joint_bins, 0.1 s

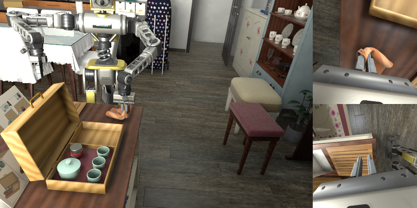R joints 108 81 -118 126 -98 76 -45, 351 -331 182, 10 0 -99, -99 0 -10, 16. L joints 78 22 -103 62 -92 69 -146, 540 154 51, 0 -1 -100, -12 -99 1, 6. Torso joints 476. Base. Camera 1645 204 726, -87 10 -48, 8 100 6

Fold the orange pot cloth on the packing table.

128 128 128 128 128 128 128 37 128 128 128 128 128 128 128 60 128 128 128 128
